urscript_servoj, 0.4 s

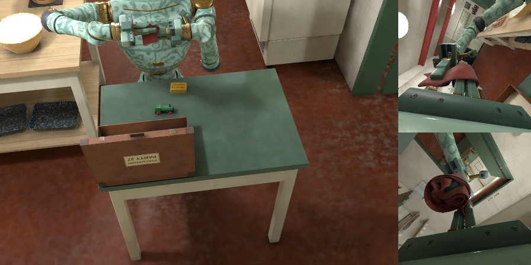R joints 135 37 -101 87 2 48 118, 517 3 534, -1 100 0, -90 -1 43, 4. L joints 77 1 -8 98 119 -98 -64, 501 -9 487, 1 -100 -1, -22 1 -98, 4. Torso joints 252. Base. Camera 1883 31 1542, -64 6 -77, 12 99 -2
servoj([2.3493, 0.6379, -1.7693, 1.5220, 0.0271, 0.8397, 2.0674]) # right
rq_move(246) # right
servoj([1.3391, 0.0100, -0.1445, 1.7028, 2.0802, -1.7189, -1.1229]) # left
rq_move(246) # left
set_torso([0.252])
set_base([0.000, 0.000, 0.0000])

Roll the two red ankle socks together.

servoj([2.3590, 0.6155, -1.8311, 1.4868, 0.0857, 0.8715, 2.2279]) # right
rq_move(255) # right
servoj([1.3422, 0.0361, -0.1679, 1.6996, 2.0978, -1.6876, -0.8941]) # left
rq_move(255) # left
set_torso([0.253])
set_base([0.000, 0.000, 0.0001])
